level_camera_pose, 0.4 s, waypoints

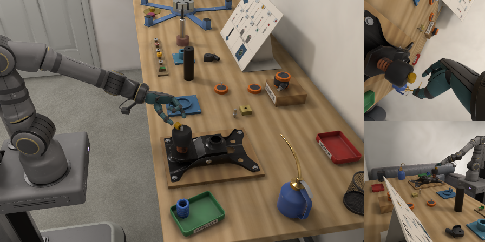R -20 644 791, 58 42 -70, 77 0 64, 23, tips 12 15 105, 13 64 105, 5 36 62. Base. Camera 817, -1 64 77, 100 1 0
R495661448558542430577500564023t500500500i500500500m500500500 B500500500

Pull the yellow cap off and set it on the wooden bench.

R495667448558542430577500564016t500506500i499495500m500500499
